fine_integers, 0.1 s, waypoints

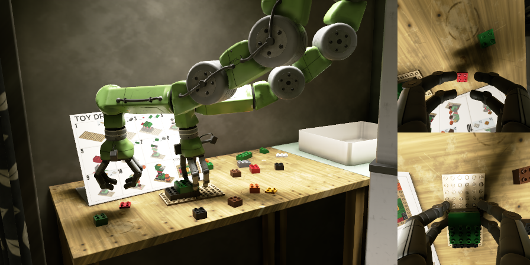R 465 51 45, -5 -10 -99, -86 51 -1, 51, tips 19 -33 147, 18 33 147, -18 37 146, -18 -36 146. L 568 268 73, 5 -5 -100, 73 68 0, 27, tips 18 24 131, 18 -19 131, -18 -19 131, -18 19 131. Base. Camera -233 901 427, 61 -77 -20, -79 -62 -4
46495,5095,4496,15149,-26462,903,5060,1857,-3317,14676,1842,3342,14651,-1842,3723,14586,-1842,-3552,14563,56828,26840,7264,12245,28159,-412,2670,1836,2409,13056,1842,-1861,13078,-1842,-1906,13062,-1842,1904,13054,0,0,0

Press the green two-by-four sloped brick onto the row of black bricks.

46180,4848,3096,15073,-26308,974,5010,1855,-3336,14679,1842,3375,14656,-1842,-342,13258,-1842,344,13270,57023,26931,7150,12213,28179,-374,1470,1836,1952,12907,1842,-1366,12876,-1842,-1460,12863,-1842,1458,12853,120,25,12
